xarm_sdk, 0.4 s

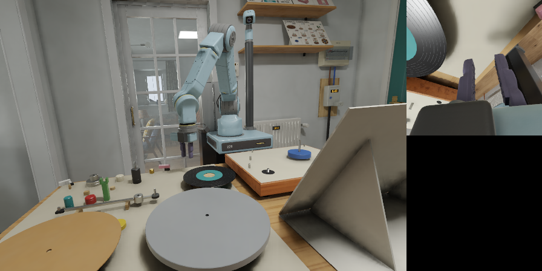R 420 -295 81, 0 1 -100, -73 -68 -1, 25. Base. Camera 1113 -374 287, -96 19 -19, 20 98 -5
arm.set_servo_cartesian([419.7, -294.6, 80.9, -179.7, 0.2, -47.0])
arm.set_gripper_position(298)
base.move(0.0, 0.0, 0.0)

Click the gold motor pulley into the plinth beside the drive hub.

arm.set_servo_cartesian([396.9, -389.5, 63.0, -179.6, -0.3, -47.5])
